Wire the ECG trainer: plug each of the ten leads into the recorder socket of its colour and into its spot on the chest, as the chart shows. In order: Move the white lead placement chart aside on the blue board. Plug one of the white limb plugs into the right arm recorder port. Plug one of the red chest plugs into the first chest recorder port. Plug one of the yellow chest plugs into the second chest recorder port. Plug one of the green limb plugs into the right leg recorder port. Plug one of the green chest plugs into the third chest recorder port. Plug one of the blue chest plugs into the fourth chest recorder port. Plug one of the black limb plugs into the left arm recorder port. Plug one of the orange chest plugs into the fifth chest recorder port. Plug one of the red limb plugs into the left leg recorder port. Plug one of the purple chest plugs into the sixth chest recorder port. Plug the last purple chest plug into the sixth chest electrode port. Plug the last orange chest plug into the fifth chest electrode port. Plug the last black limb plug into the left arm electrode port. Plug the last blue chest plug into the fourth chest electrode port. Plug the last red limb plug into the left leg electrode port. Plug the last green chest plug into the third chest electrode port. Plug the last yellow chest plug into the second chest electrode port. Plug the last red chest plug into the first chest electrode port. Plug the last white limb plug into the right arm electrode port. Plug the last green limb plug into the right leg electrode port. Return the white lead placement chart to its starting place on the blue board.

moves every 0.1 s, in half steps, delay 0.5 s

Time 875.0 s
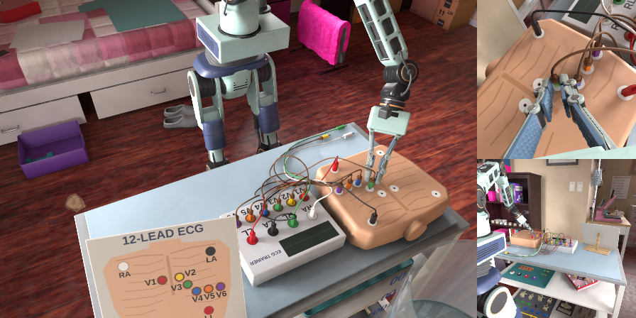C544 R591688427479579443405498532013e559569506

R499532504
hold
R499530504
R499522502
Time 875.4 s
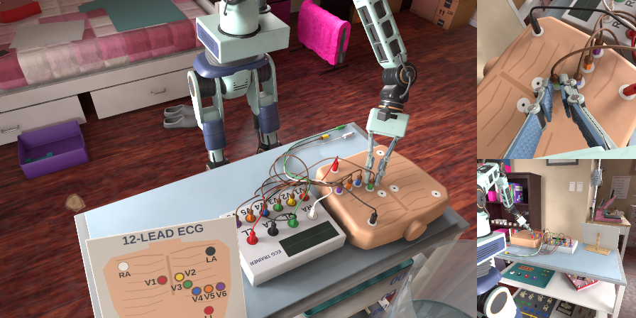C544 R591690427479579442405499532013e560571506

R499512502
R497504501
R497498501
R498496499
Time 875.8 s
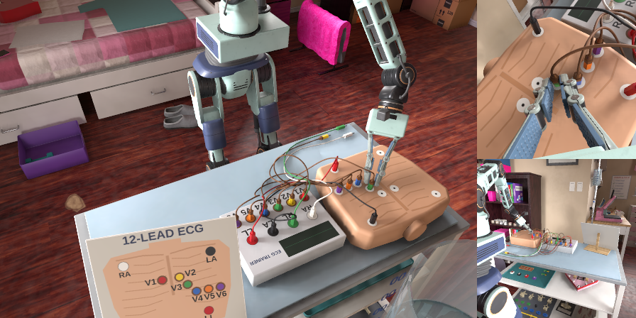C544 R591690427479577440405499532013e561571507

hold
hold
R499496502500500500510
R499496502500500500508
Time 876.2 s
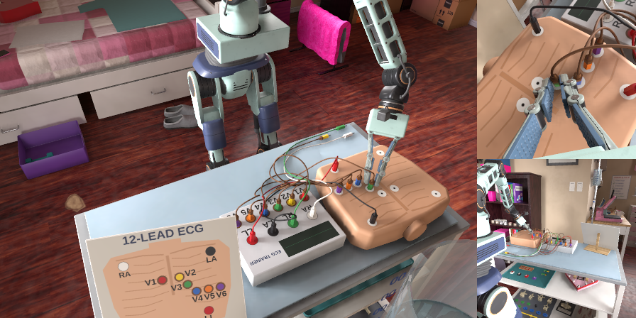C544 R591690427479579442405499532013e560570507

hold
R500500500
hold
hold
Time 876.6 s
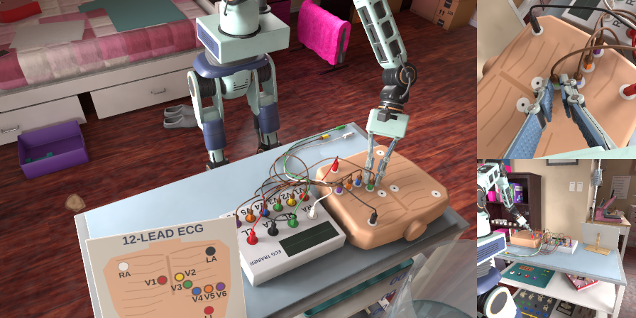C544 R591690427479579443405499532013e559570506

hold
R504476508
R507448519
R506422533503502497500
R501416542509506492500e455430515
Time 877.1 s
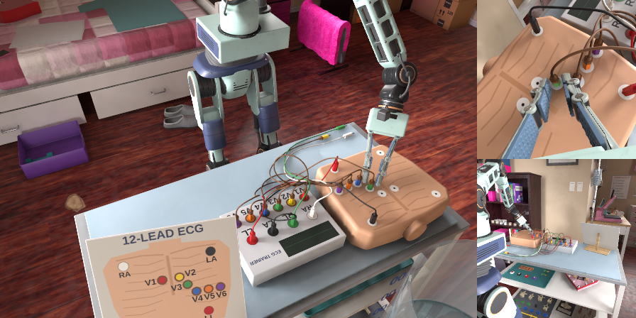C544 R591690427479579443405499532021e559570506

R491434543517510486500
R482462545523512480500
R478486543528514477500
R476496543529514476500
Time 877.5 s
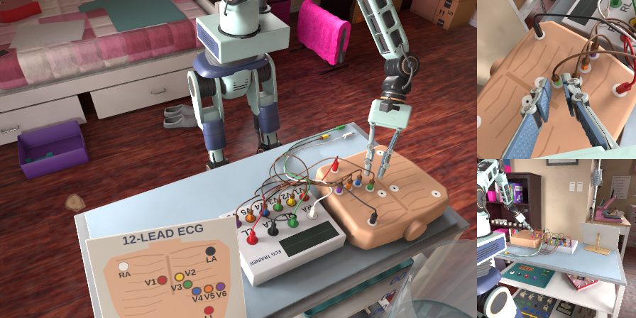C544 R592682430480580443405499532021e558565508

R475502538528514477500
R473502540528514477500
R475504540528514477500
R475506540526514477500
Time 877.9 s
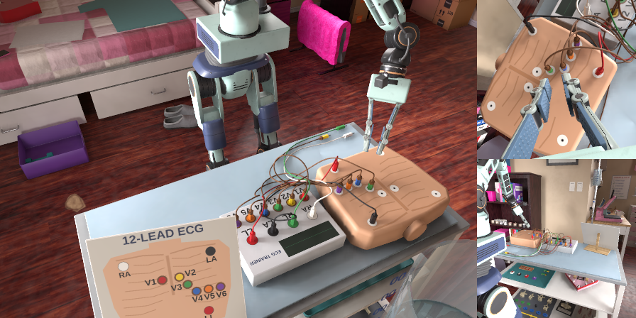C544 R590670440486588455408505539021e547551510

R473510540527514475500
R473510540529514476500
R473512540528514477500
R472514542528514477500e416512467
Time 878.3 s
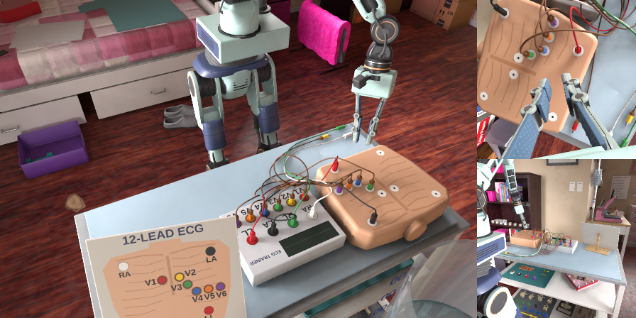C544 R584670449498597474414512550021e533545507

R470516543526514477500
R468518542526514477500
R469522545529512476500
R470522543527512475500
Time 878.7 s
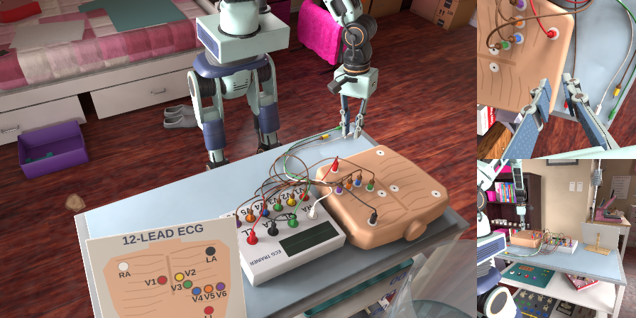C544 R579671457514599493422515561021e519543502

R465526544526514477500
R465526545526514477500
R467528544526512477500
R465528544529512476500
